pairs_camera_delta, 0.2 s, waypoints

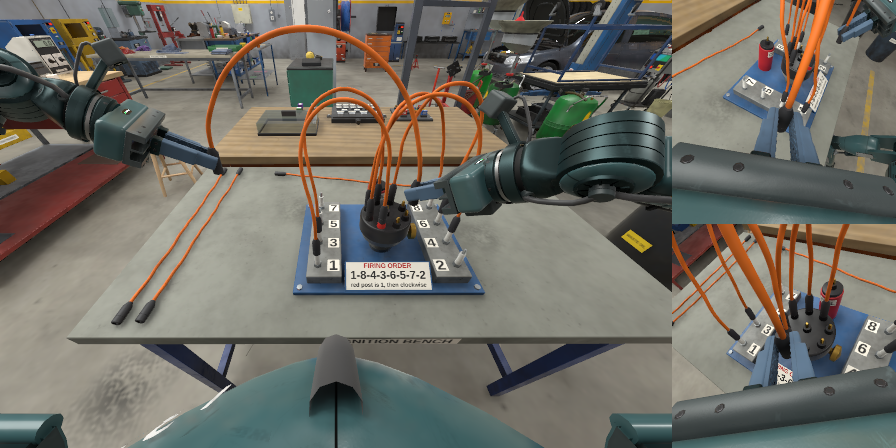R 138 -55 383, -52 2 86, 76 -45 47, 15. L -212 -110 374, 79 23 56, 31 64 -71, 15. Base. Head 0 43. Camera 463, 0 -73 -68

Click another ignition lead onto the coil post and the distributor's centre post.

R: position x=+52 y=-1 z=-1 rotation rx=+1.2 ry=+0.2 rz=+1.5 grip=-15 | L: position x=+32 y=-4 z=+19 rotation rx=+0.4 ry=+1.1 rz=+0.0 grip=-15 | base forward=+0 left=+0 turn_left=+0.0 | head pan=-0.1 tilt=+0.0
